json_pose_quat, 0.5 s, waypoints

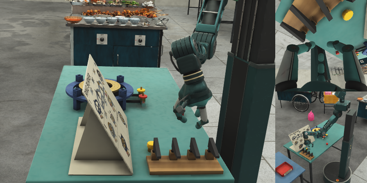R 330 367 141, -21 -34 -92, 18 -94 30, 39, tips 0 -28 152, 24 14 152, -24 14 152. Base. Camera 848 1333 614, -30 -89 -34, -95 30 5
{"arm": {"position": [0.330, 0.367, 0.141], "rotation": [0.165, 0.976, 0.070, -0.121], "gripper": 0.039, "thumb": [0.000, -0.028, 0.152], "index": [0.024, 0.014, 0.152], "middle": [-0.024, 0.014, 0.152]}, "base": [0.000, 0.000, 0.000]}

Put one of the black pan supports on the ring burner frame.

{"arm": {"position": [0.276, 0.427, 0.113], "rotation": [0.194, 0.965, 0.158, -0.074], "gripper": 0.040}}
